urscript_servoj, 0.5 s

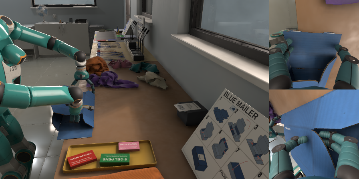R joints 53 55 -63 89 -68 53 -56, 432 -121 44, -9 68 -73, -21 -73 -65, 28, tips 0 -24 129, 12 21 131, -12 21 130. L joints 52 52 -57 98 -114 84 53, 431 224 16, -2 -1 -100, 100 1 -2, 117, tips 0 68 145, 12 -67 146, -12 -66 146. Torso joints 482. Base. Camera 584 -1135 576, 13 92 -38, 99 -14 0
servoj([0.9239, 0.9634, -1.1010, 1.5495, -1.1881, 0.9279, -0.9834]) # right
rq_move(199) # right
set_thumb([0.000, -0.024, 0.129]) # right
set_index([0.012, 0.021, 0.131]) # right
set_middle([-0.012, 0.021, 0.130]) # right
servoj([0.9085, 0.9023, -0.9943, 1.7058, -1.9935, 1.4610, 0.9246]) # left
rq_move(18) # left
set_thumb([0.000, 0.068, 0.145]) # left
set_index([0.012, -0.067, 0.146]) # left
set_middle([-0.012, -0.066, 0.146]) # left
set_torso([0.482])
set_base([0.000, 0.000, 0.0000])

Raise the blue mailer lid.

servoj([0.9349, 0.9636, -1.1103, 1.5511, -1.2016, 0.9356, -0.9723]) # right
rq_move(230) # right
set_thumb([0.000, -0.018, 0.128]) # right
servoj([0.8913, 0.8969, -1.0022, 1.7019, -2.0275, 1.4302, 0.9486]) # left
rq_move(49) # left
set_thumb([0.000, 0.066, 0.146]) # left
set_index([0.012, -0.054, 0.149]) # left
set_middle([-0.012, -0.057, 0.148]) # left
set_torso([0.481])
set_base([0.000, 0.000, -0.0001])
